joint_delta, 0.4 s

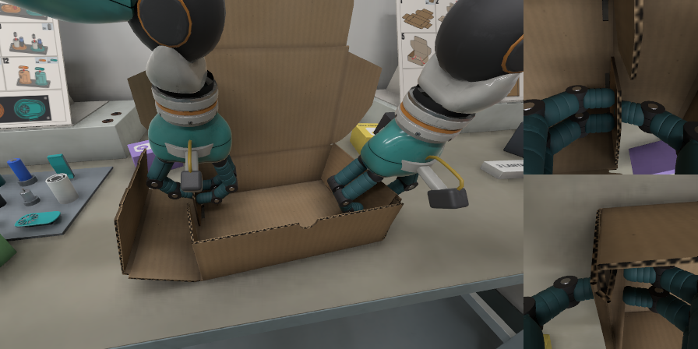R joints 107 52 -123 112 66 -38 -9, 461 -154 27, 28 9 -96, -24 97 2, 13, tips 0 -13 128, 12 17 130, -12 16 129. L joints 90 41 -91 104 67 -77 7, 461 95 41, 24 13 -96, -19 98 9, 0, tips 0 11 129, 12 -4 130, -12 -3 129. Torso joints 479. Base. Head 0 33. Camera 197 0 252, 84 0 -55, 0 -100 0

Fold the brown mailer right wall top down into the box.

R511482495463613509409487t500513492i500488494m500489494 L501495498494504498492500t500483489i500515488m500514490 B500500500
